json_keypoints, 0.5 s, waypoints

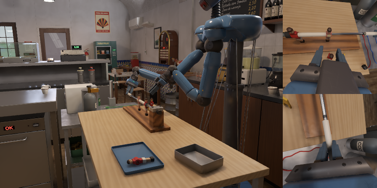R 692 -151 117, 26 51 -82, 79 38 49, 18. L 486 62 169, 69 15 -71, 22 -98 0, 44. Base. Camera 389 1727 483, 10 -98 -19, -99 -10 -2
{"right": {"points": [661.1, -211.6, 215.7, 677.5, -157.9, 108.0, 707.3, -143.5, 126.3]}, "left": {"points": [403.0, 43.4, 254.6, 492.6, 30.2, 169.5, 478.6, 93.1, 169.4]}, "base": [0.0, 0.0, 0.000]}

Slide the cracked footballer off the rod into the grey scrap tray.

{"right": {"points": [661.9, -350.1, 237.6, 685.6, -293.4, 134.1, 701.4, -285.7, 143.8]}, "left": {"points": [450.7, 34.0, 257.6, 542.2, 41.6, 173.8, 514.7, 99.9, 173.8]}, "base": [-0.2, 0.0, 0.000]}
